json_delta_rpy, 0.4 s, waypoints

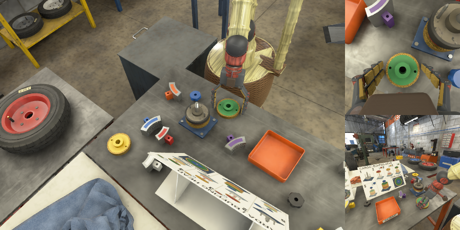R 365 145 19, 33 13 -94, 37 -93 0, 112. Camera 961 457 935, -38 -44 -81, -62 77 -12

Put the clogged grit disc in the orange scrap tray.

{"arm": {"position": {"x": 12.5, "y": -11.5, "z": 143.9}, "rotation": {"roll": 1.0, "pitch": -2.2, "yaw": -6.3}, "grip": 0.90}}
